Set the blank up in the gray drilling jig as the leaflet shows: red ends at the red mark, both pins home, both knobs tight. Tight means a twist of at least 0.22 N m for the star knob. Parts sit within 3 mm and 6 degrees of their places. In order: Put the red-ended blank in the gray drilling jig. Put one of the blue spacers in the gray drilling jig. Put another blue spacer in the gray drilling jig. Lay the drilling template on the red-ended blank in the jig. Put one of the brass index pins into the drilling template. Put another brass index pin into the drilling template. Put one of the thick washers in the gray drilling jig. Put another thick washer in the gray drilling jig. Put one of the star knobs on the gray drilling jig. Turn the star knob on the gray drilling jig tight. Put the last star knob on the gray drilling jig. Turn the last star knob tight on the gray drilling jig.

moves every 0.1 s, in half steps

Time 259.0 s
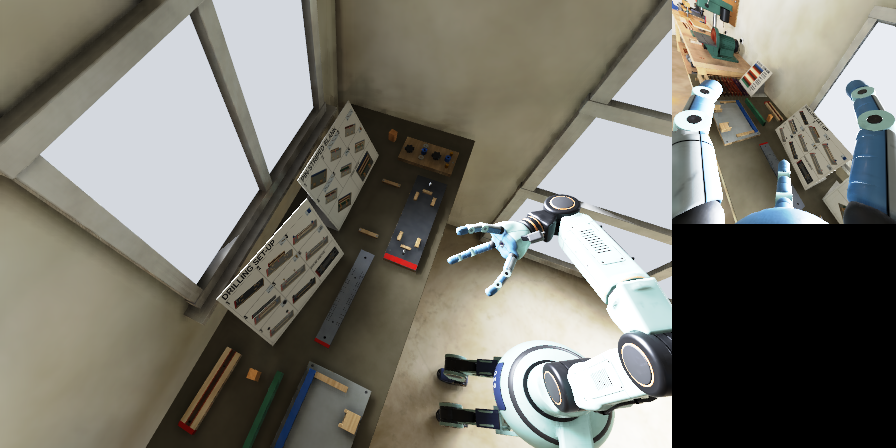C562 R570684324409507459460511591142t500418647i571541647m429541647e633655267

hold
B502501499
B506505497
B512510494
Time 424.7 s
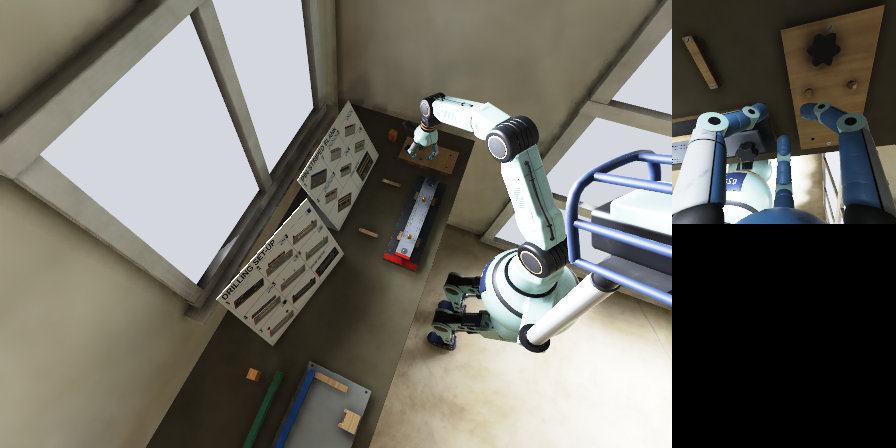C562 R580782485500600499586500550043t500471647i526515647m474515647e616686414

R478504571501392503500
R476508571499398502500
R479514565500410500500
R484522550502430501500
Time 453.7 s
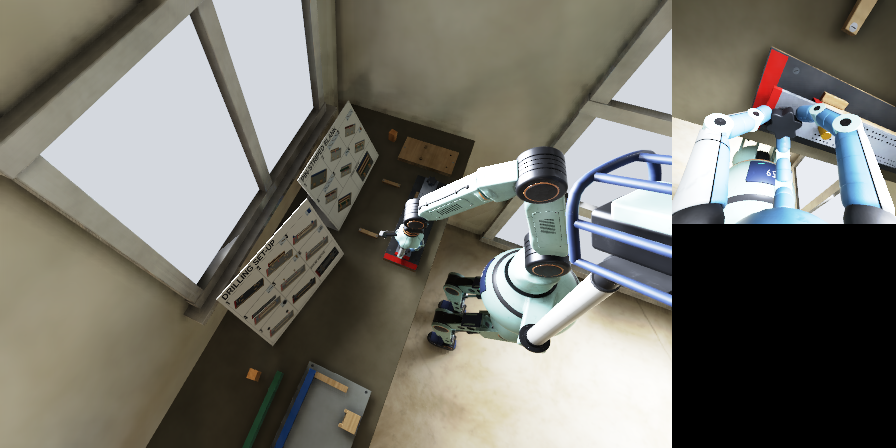C562 R555790379500600500560500580032t500476647i521512646m479511647e613665368

R500500500500618500500
R499500502503616499500t500510496i489494495m513493494
R499498502503604499500t500503499i496498499m505497499
R500500500500584500500t500499500i501501500m499501500
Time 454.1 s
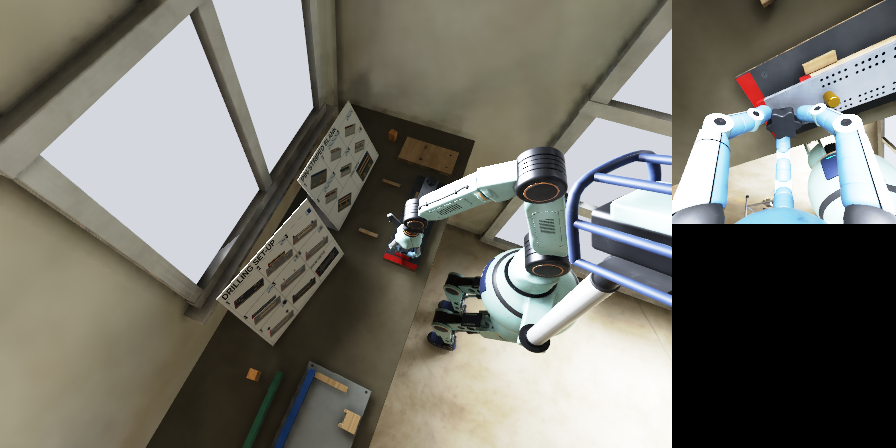C562 R555790379500600500599500511034t500475647i521513646m478512647e613665368

R500500500500548500500t500497500i503501500m498501500
Rt500495500i504502500m496502500
Rt500494500i506503500m494503499
R500500500500500500500i503502500m496503499
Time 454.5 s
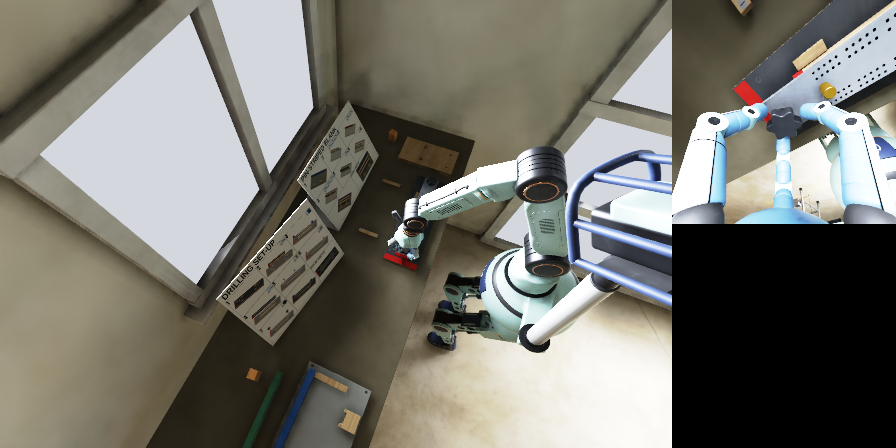C562 R555790379500600500600500498045t500469647i527515646m473515647e613665368

Rt500498500
R500500500500492500500m500501500
R500500500500450500500
R500500500500406500500
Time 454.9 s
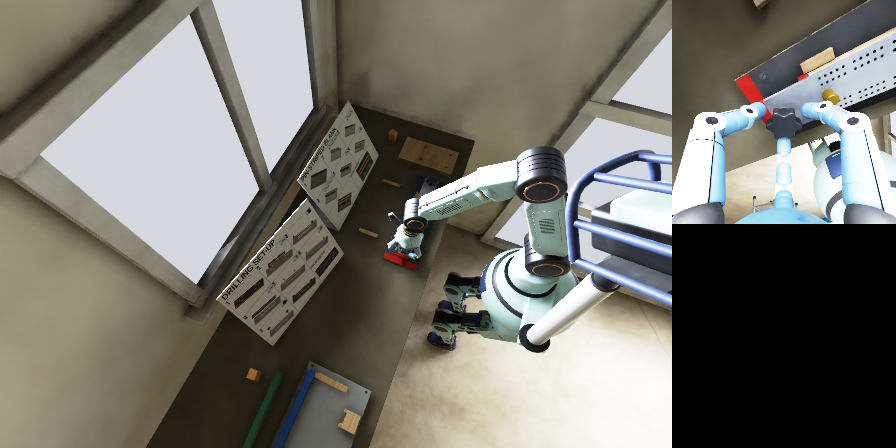C562 R555790379500600500597500523047t500468647i527516646m472516647e613665368

R500500500498386499500
R500500500498380499500
R500500500497380501500
R500500500497382501500
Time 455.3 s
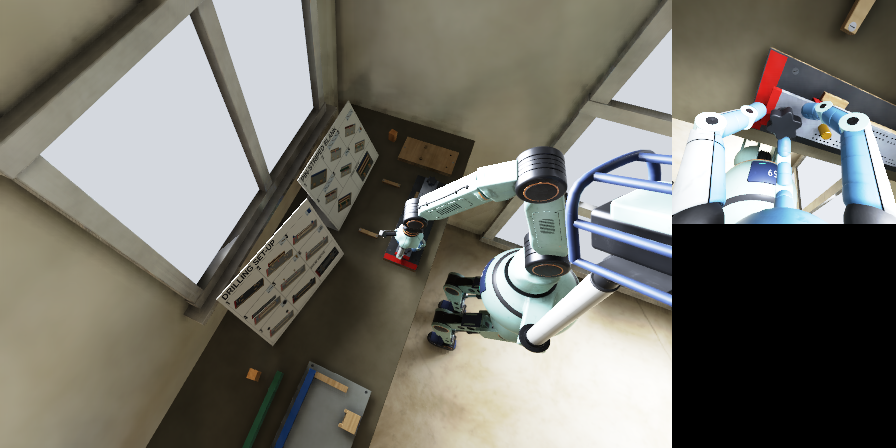C562 R555790379500600500543500590047t500468647i527516646m472516647e613665368

R500500500500380500500
R500500500500382500500
R500500500498380499500
R500500500498382499500
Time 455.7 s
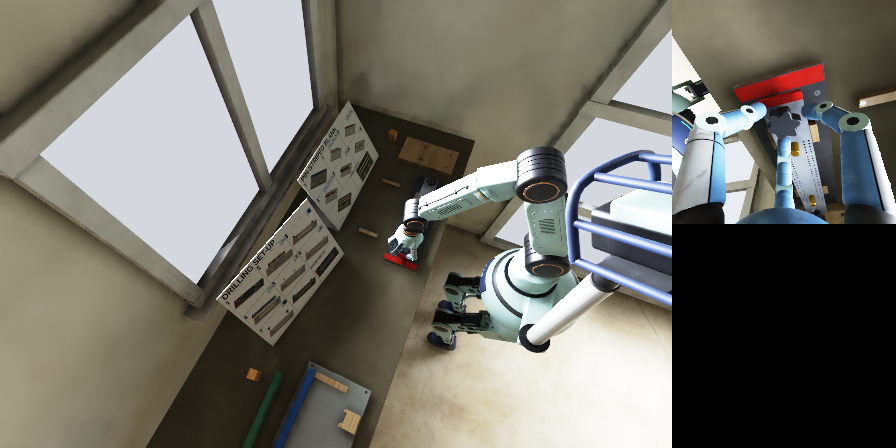C562 R555790379500600500456500590047t500468647i527516646m472516647e613665368

R500500500498382499500
R500500500497382501500
R500500500497378501500
R500500500498380499500
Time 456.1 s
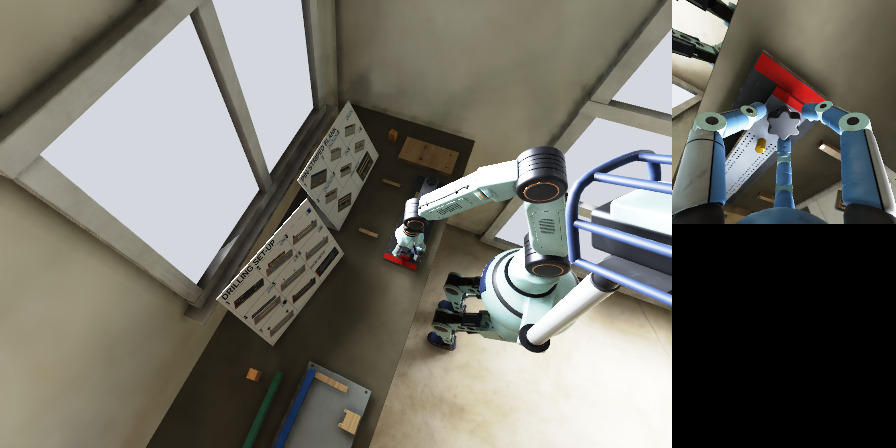C562 R555790379500600500402500521047t500468647i527516646m472516647e614665368

R500500500500380500500
R500500500500382500500
R500500500498382499500
R500500500498380499500
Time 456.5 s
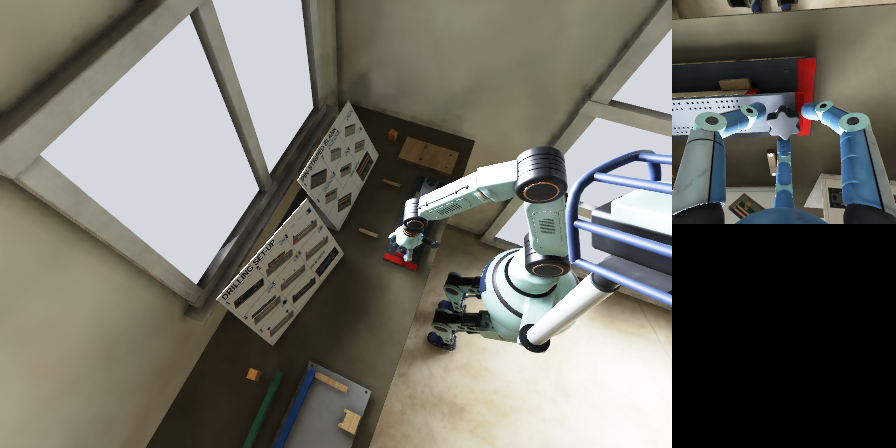C562 R555790379500600500422500437047t500468647i527516646m472516647e613665368

R500500500498380499500
R500500500500382500500
R500500500499384502500
R500500500497386501500t500506500i496498500m504497500
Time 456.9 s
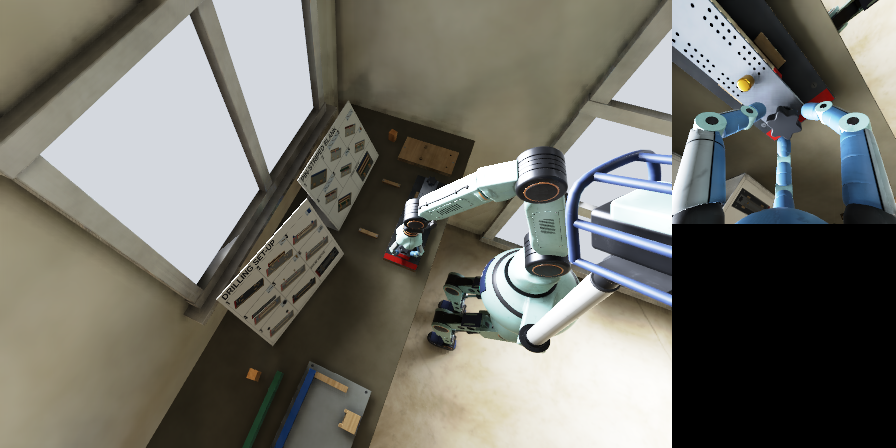C562 R555790379500600500501500400047t500468647i527516646m472516647e613665368

R500500500498396499500
R500500500500420500500t500506500i496498500m504497500
R500500500500452500500t500506500i496497500m505498500
R500500500500482500500t500506500i496497500m505498500
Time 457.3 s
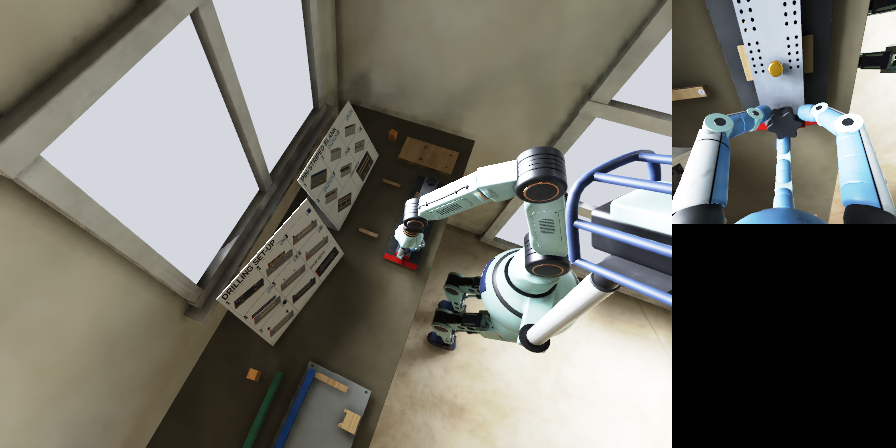C562 R555790379500600500548500412036t500475647i523514647m477513647e613665368

Rt500502500i500499500m501500500
Rt500511495i488492494m513493494
R500500500500510500500t500520490i476486486m525486486
R500500500500550500500t500527485i468481479m532481478
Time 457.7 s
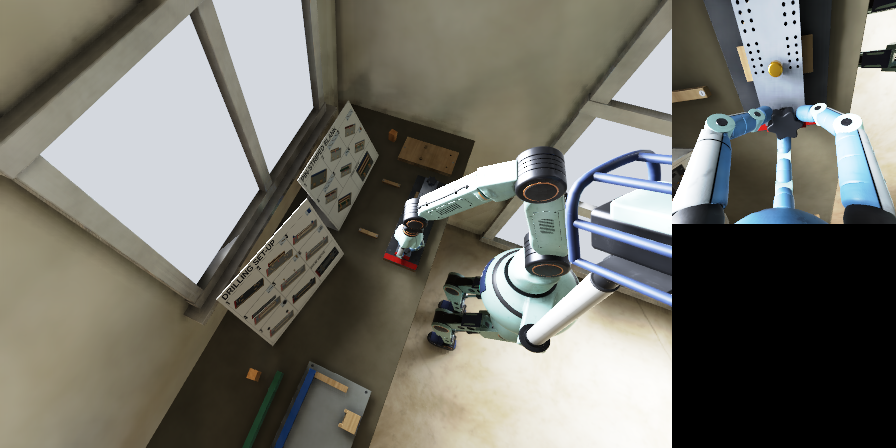C562 R555791379500600500541500409032t500477647i522512646m479513646e613665368

R501500498500594500500i469482479
R501498498502614501500
R500498500503620499500i469483480m530482480
R500498500501620498500
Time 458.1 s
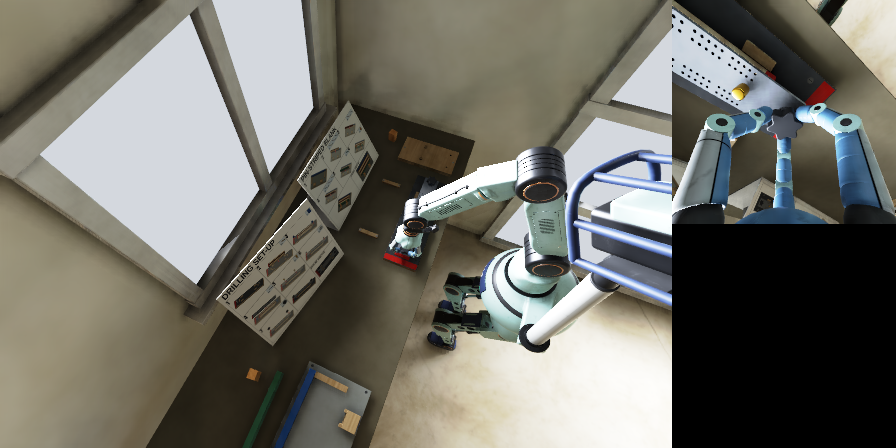C562 R555791380500600500459500409031t500477646i521512646m479512646e613665368

R500498500500620500500
R498498499502618501500
R498498499502620501500
R498498499502620501500
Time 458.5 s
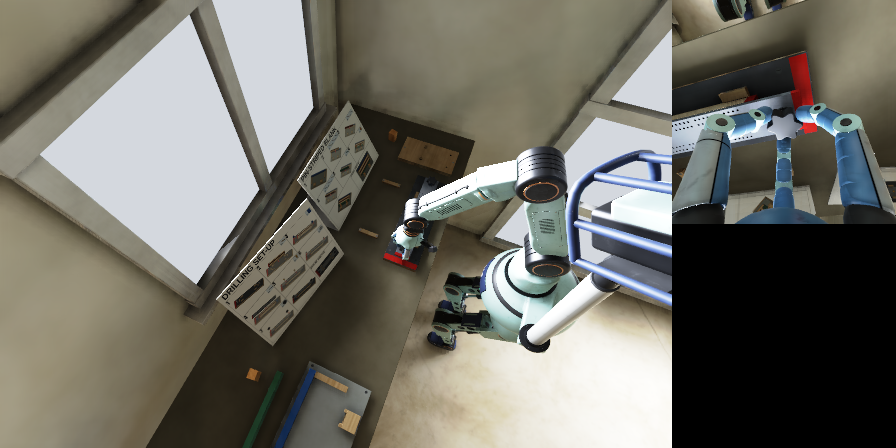C562 R555791379500600500403500475031t500477646i521512646m479512646e613665368

R498498499502620501500
R497498501500620500500
R497498501500620500500
R497498501503618499500
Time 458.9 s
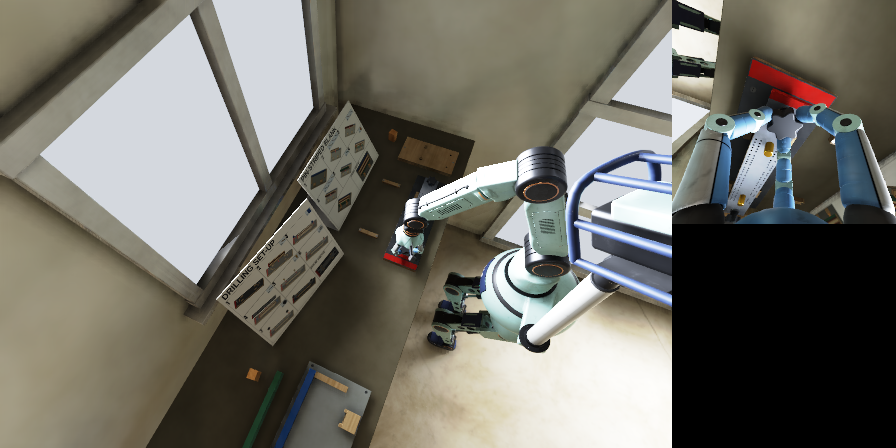C562 R555791379500600500421500561031t500477646i521512646m479512646e613665368

R497498501503620499500
R497498501502618501500
R499498502502620501500
R499498502502618501500
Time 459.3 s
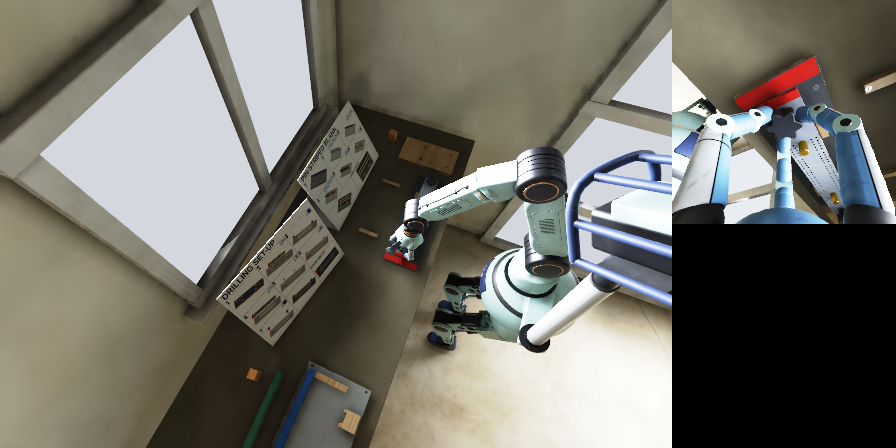C562 R555791379500600500498500600031t500477646i521512646m479512646e613665368

R499498502501616498500
R499498502501590498500
R499498502502568501500
R501498503502554501500
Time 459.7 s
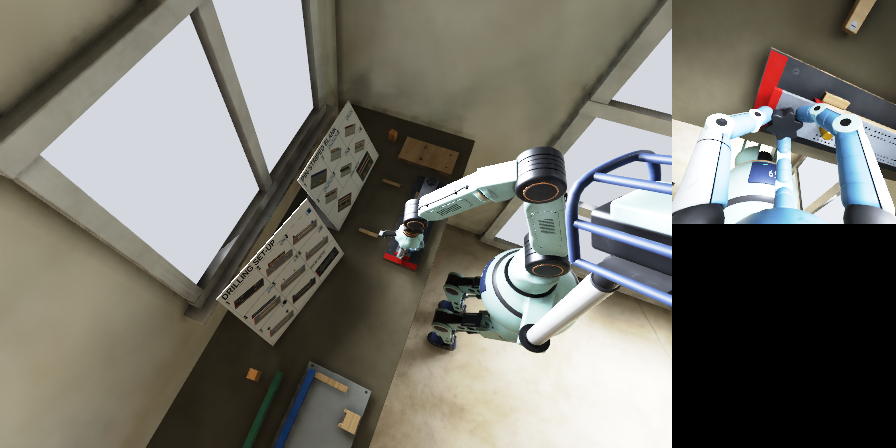C562 R555791379499600500557500582031t500477646i521512646m479512646e613665368

R501498503500552500500
R501498503501554498500
R501498503501554498500
R501498503500552500500
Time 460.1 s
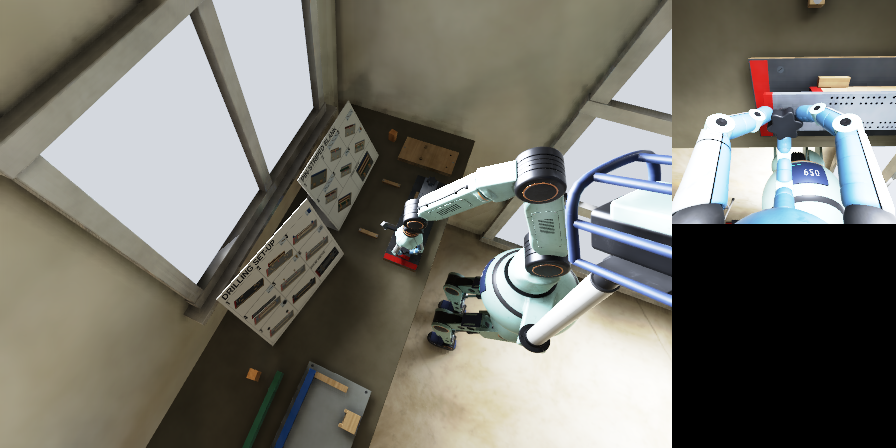C562 R555791379500600500585500553031t500477646i521512646m479512646e613665368

R501498503500552500500
R501498503503552499500i469485480m530480479
R501498503503552499500
R501498503500540500500
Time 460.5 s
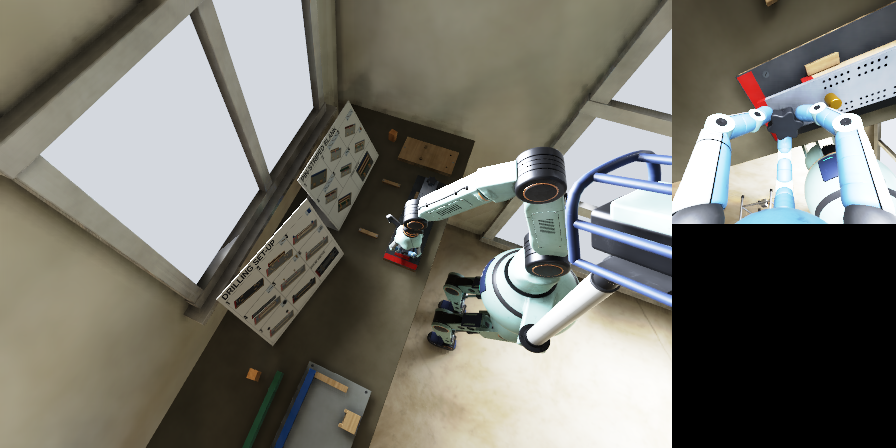C562 R555791379500600500598500519031t500477646i522511646m480513646e613665368

R501498503500526500500
R501498503500520500500
R501498503500518500500
R501498503500520500500i467487480m528478479
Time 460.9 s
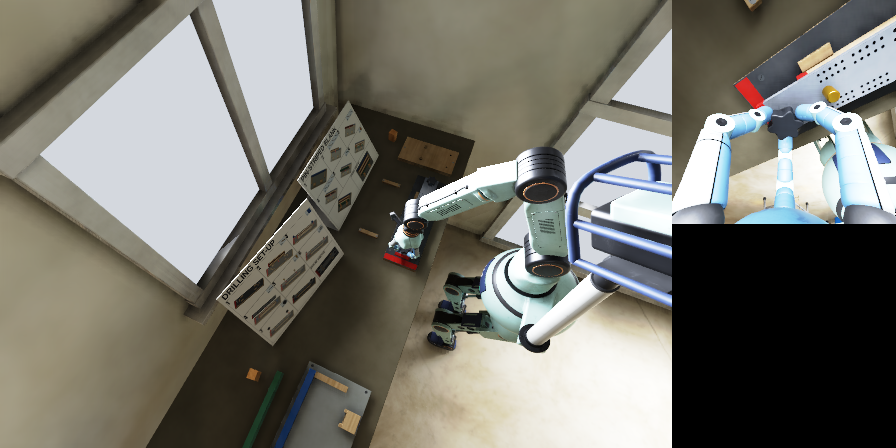C562 R555791379499600500600501504031t500477646i522511646m480514646e613665368

R500500500500500500500
hold
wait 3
Rt500524487i469485482m528480481
Rt500512495i484493493m514489493
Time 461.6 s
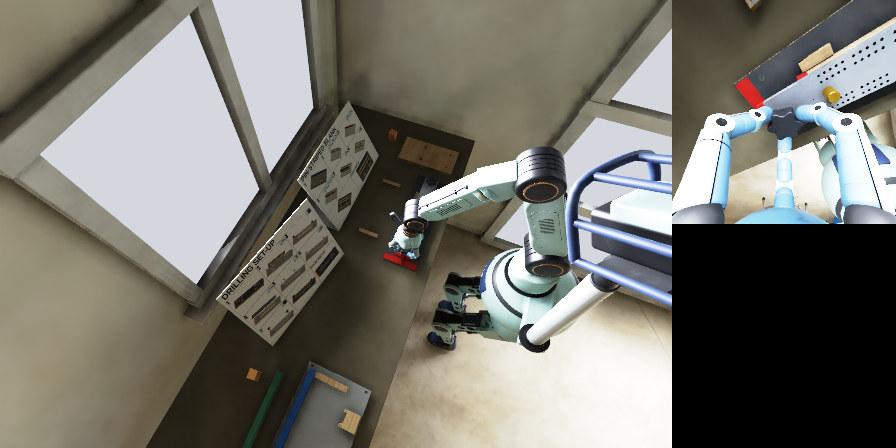C562 R555791379499600500600501507031t500478646i522512646m480513646e613665368

R502500501500504500500t500499500i500500501m500500501
R500500500500506500500t500498500i502501500m498501500
R500500500t500496500i503503500m496502500
Rt500494500i504504500m494502500
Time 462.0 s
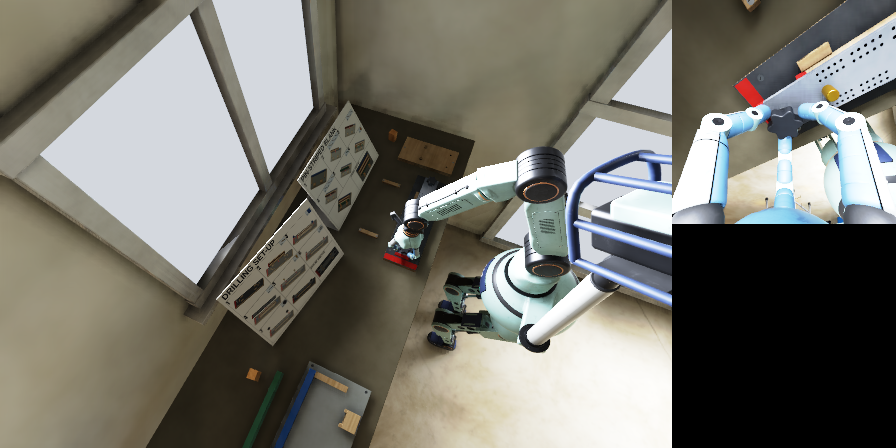C562 R555791379499600500600501504039t500473647i525513646m477515647e613665368

Rt500493500i505504500m494502500
Rt500496500i502502500m497501500
Rt500499500
R500500500500492500500i499500500
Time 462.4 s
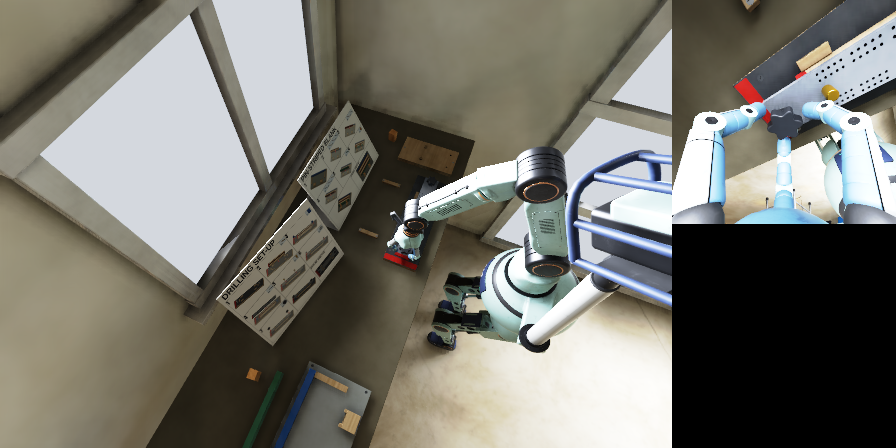C562 R555791379499600500600501505048t500468647i528516646m473516647e613665368

R500498500500452500500
R500498500500406500500
R500500500498384499500
R500500500498384499500t500505500i496498500m504497500
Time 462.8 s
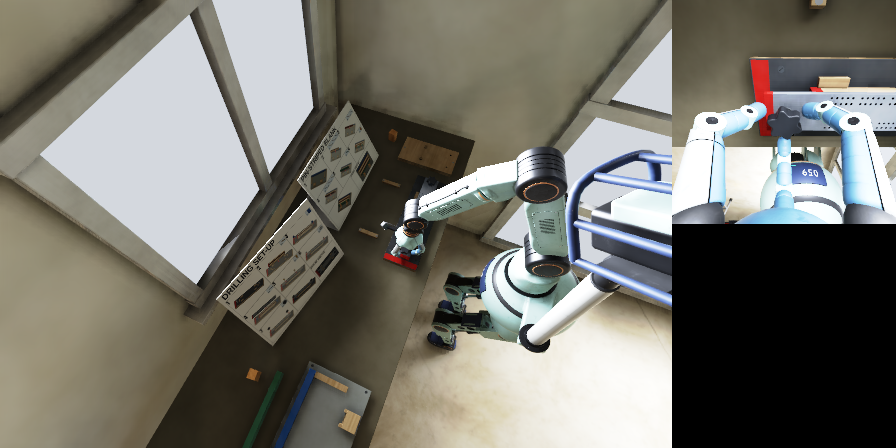C562 R555791379500600500574500567047t500469647i527516646m473516647e613665368

R499500502499386502500
R500500500499398502500t500505500i496498500m504497500
R500500500500436500500t500505500i496497500m505498500
Rt500505500m505498500
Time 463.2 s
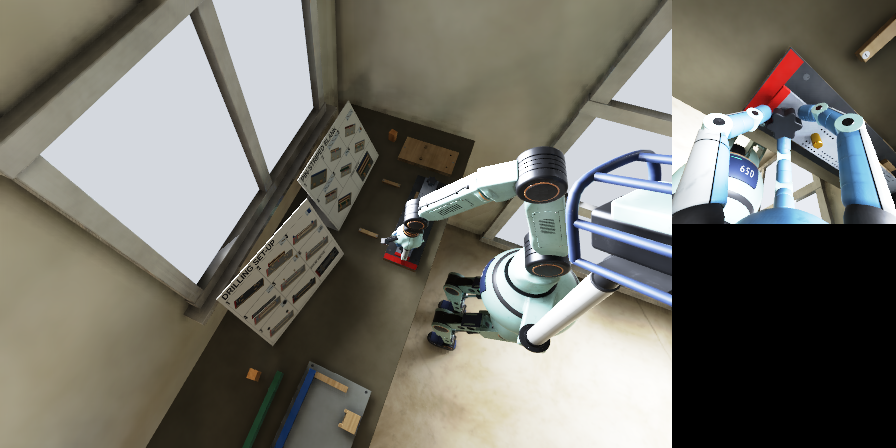C562 R555791379499600500523500597035t500475647i522513646m477513647e613665368

Rt500501500i496497500m501500500
Rt500505498i495497498m507497497
R500500500500502500500t500515493i483490491m519489490
R500500500500514500500t500521491i477487487m525486486
R500500500500528500500
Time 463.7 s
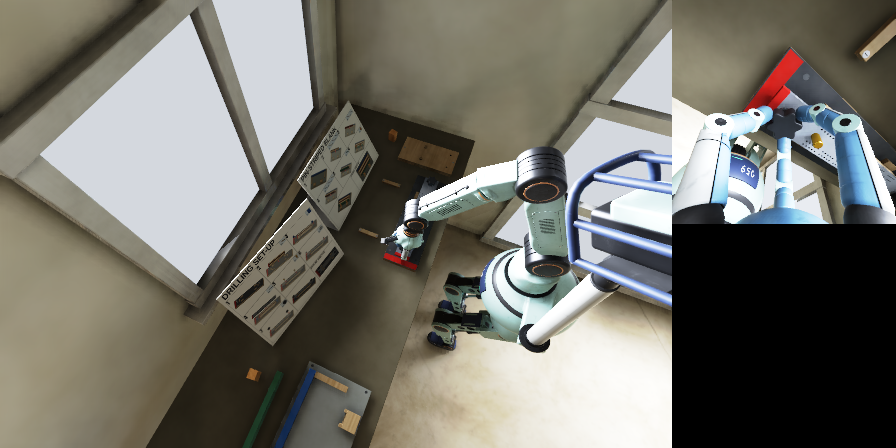C562 R555791379499600500528500596031t500477646i521512646m479513646e613665368

R500500500500534500500t500520490i476487486m525485485
R499500502500534500500t500522488i472487483m526481483
R497500501500536500500t500524487i468487480m527478481
R497498503500534500500t500526486i465488479m526476480
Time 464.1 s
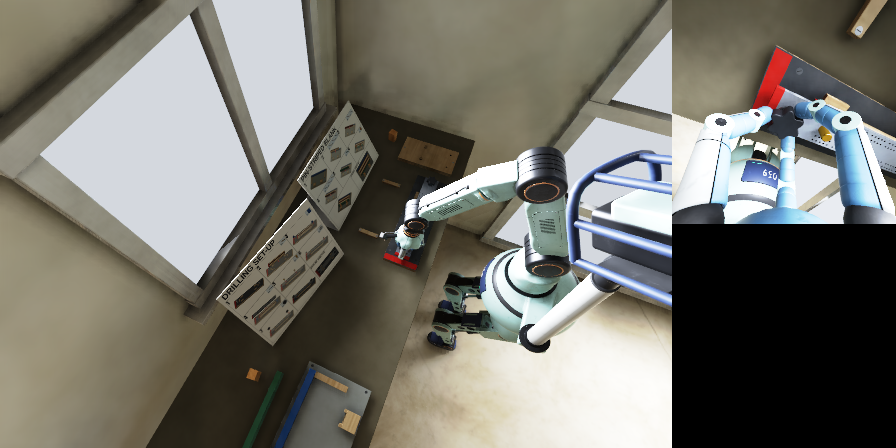C562 R555791379500600500550500586031t500478646i524508646m483516646e613665368

R497498503500528500500i463489478m524475480
R497498503500518500500i464490479m524474480
R497498503500514500500
R500500500500498500500i463491479m523473480
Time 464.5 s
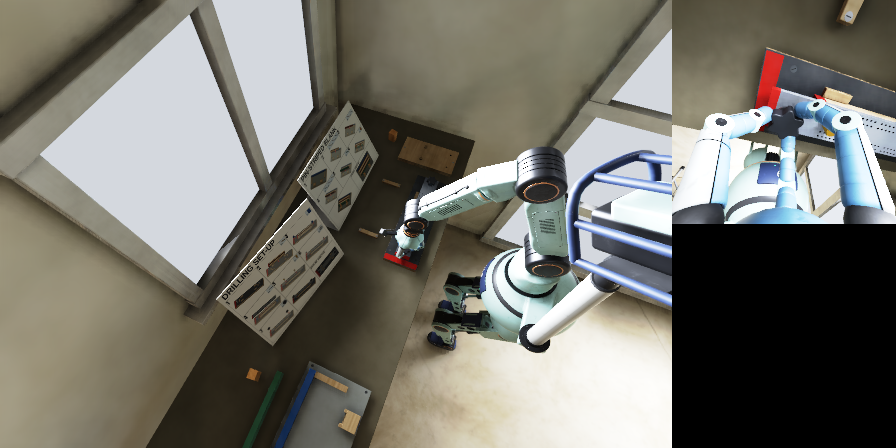C562 R555791379500600499562501579031t500478646i524508646m484516646e613665368

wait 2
Ri463492479m523472480
hold
Rt501520490i470490484m521480485
R500500500500504500500t500507498i489498497m507492497
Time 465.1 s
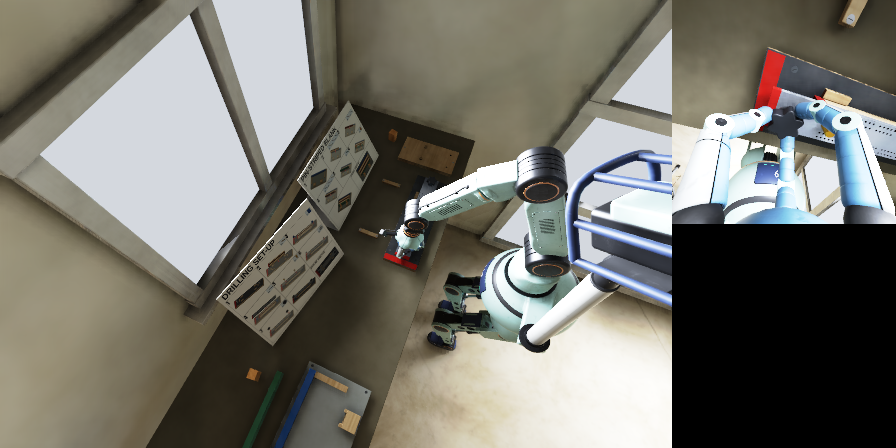C562 R555791379499600500559501581031t500477646i524509646m483515646e613665368

R500502500500506500500t500499500i501500500m499500500
R500500500500506500500t500497500i502502500m497501500
R499500502500506500500t500495500i503503500m495502500
Rt500493500i503506500m492501500
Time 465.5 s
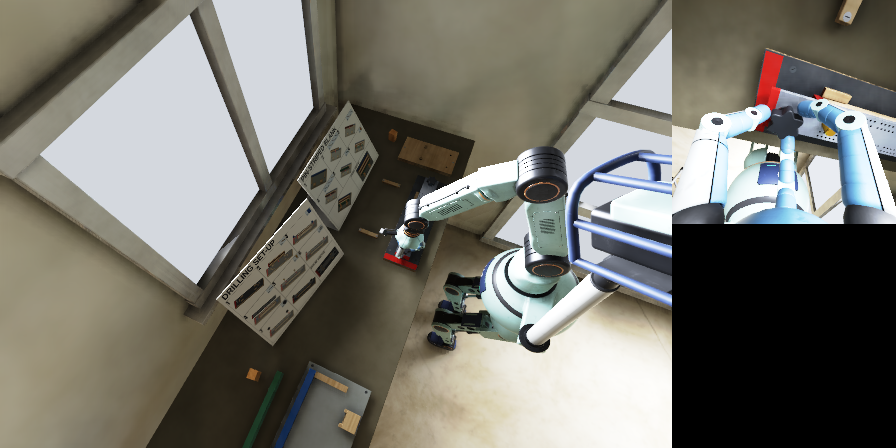C562 R555791379499600500562501579040t500473646i527511646m479517646e614664368

R500500500i502505500m493500500
Rt500497500i500503500m495499500
hold
R500496500i499501500
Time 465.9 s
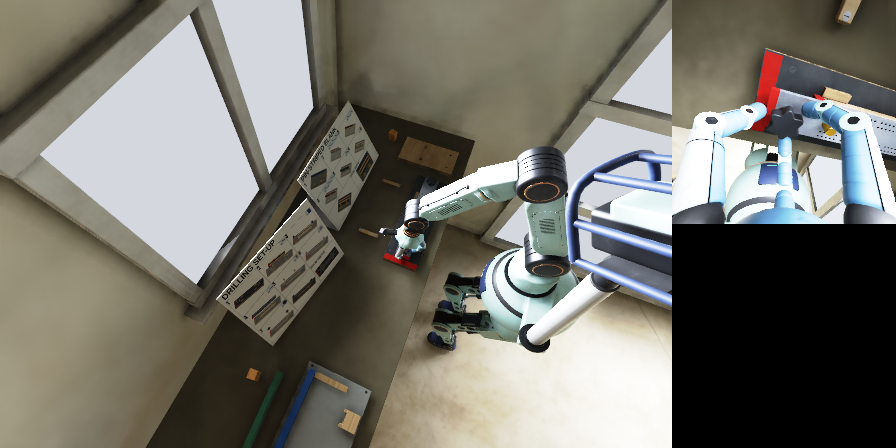C562 R555791379499600500562501579047t500468647i528515646m473516646e614664368

R500480500500498500500
R500462500501496503500t500494500i505504500m494503500
R503454499503490512500t500489500i510506500m490505500
R503454499503484521500t500490500
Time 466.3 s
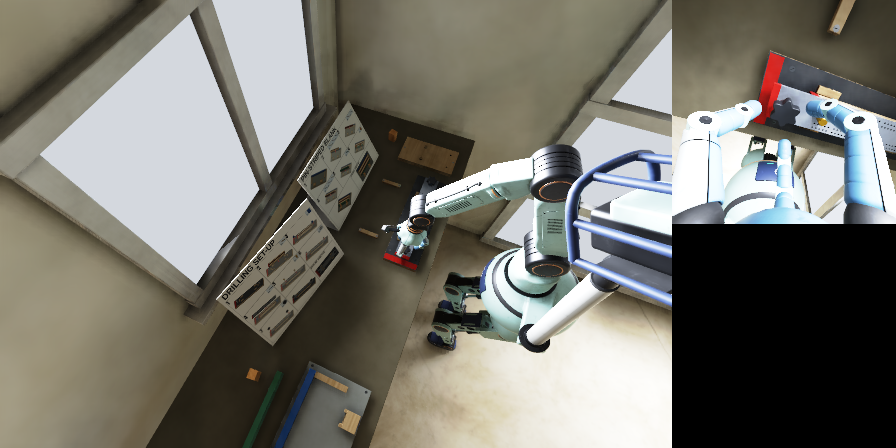C562 R555783379493600501557503582062t500461647i534520646m467520646e620661366

R502458501504480524500
R499460502506478525500
R497462501509478524500
R497464501511480525500
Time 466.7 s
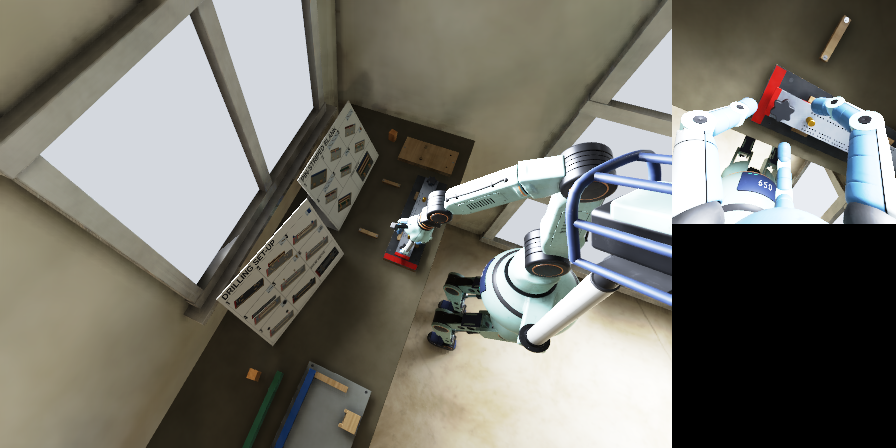C562 R554774379474597504542507590069t500457647i537522646m463521646e633657363

R496464500512480526500
R496464500513480524500
R493466501512482521500
R492468503511484518500
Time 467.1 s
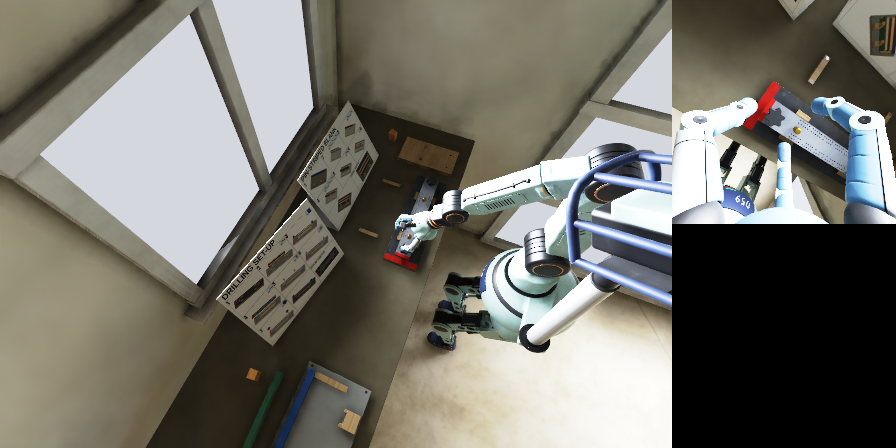C562 R553766380457590508528504596070t500457647i537522646m463521646e644655360

R492472503509488515500
R493480501507492510500
R496490500504496506500
R498496499
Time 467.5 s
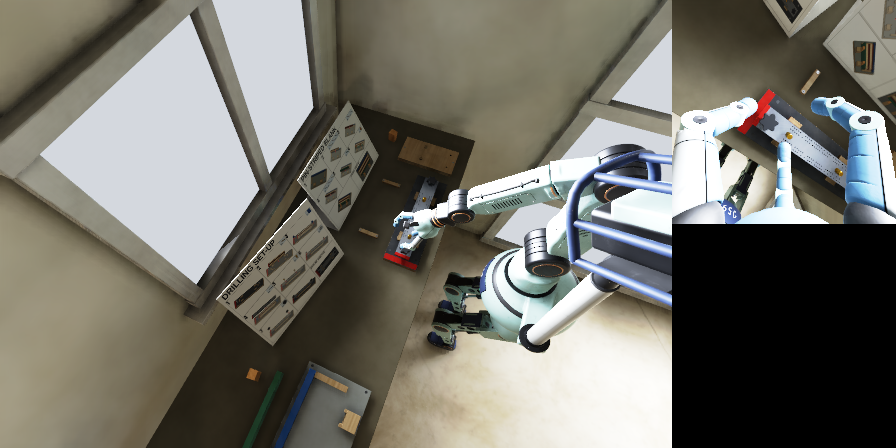C562 R551762380451587510523502597070t500457647i537522646m463521646e649654359

hold
hold
hold
hold
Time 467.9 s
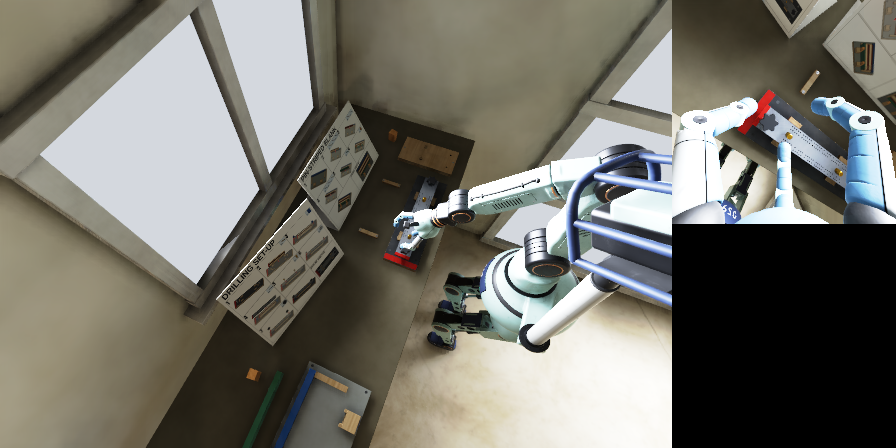C562 R552762380451586510523502597070t500457647i537522646m463521646e649654359

hold
hold
hold
hold
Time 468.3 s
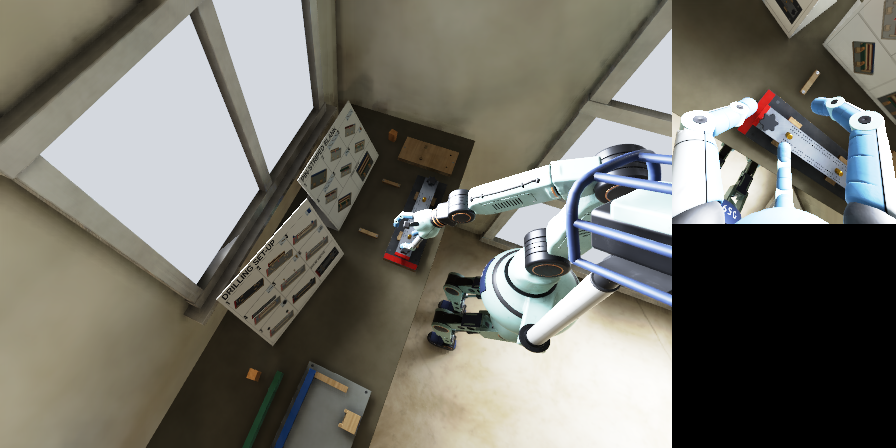C562 R552762380451586510523502597070t500457647i537522646m463521646e649654359

done
